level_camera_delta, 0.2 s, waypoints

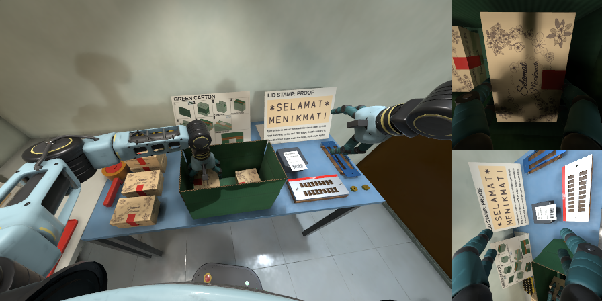R 340 298 334, 3 77 64, -4 64 -76, 104, tips 18 -60 131, 19 60 131, -19 60 131, -19 -60 131. L -80 523 324, 0 100 0, -98 0 -19, 94, tips 18 55 133, 19 -55 133, -19 -55 133, -19 55 133. Base. Head 6 49. Camera 670, 0 75 66, 100 0 0

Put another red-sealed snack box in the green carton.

R500500500500500500499i500500501m500500501r500500500 L498551499500500500485t500484502i500529502m500529502r500470501 B500500500 E501500
